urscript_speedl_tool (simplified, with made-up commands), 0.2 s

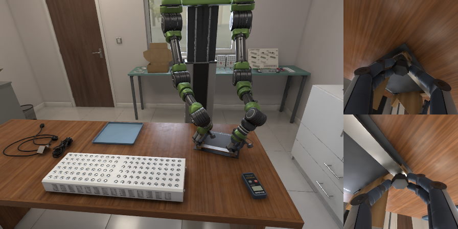R 147 647 924, -19 95 25, -80 0 -60, 31, tips 0 -27 146, 12 21 147, -12 20 147. L 332 650 848, 0 94 35, -89 16 -42, 30, tips 0 26 145, 12 -21 146, -12 -21 147. Base. Camera 704, -1 45 89, 100 3 0

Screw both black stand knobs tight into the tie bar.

right: speedl(in_tool([-0.003, 0.004, 0.000, 0.58, -0.01, 1.81]), a=5)
right: rq_move(201)
right: set_thumb([0.000, -0.005, 0.001])
right: set_index([0.000, -0.016, 0.002])
right: set_middle([0.000, -0.014, 0.000])
left: speedl(in_tool([0.001, 0.005, 0.002, 0.60, 0.31, 1.87]), a=5)
left: rq_move(195)
left: set_thumb([0.000, 0.000, 0.000])
left: set_index([0.000, 0.011, 0.000])
left: set_middle([0.000, -0.018, 0.001])
set_base([0.000, 0.000, 0.00])
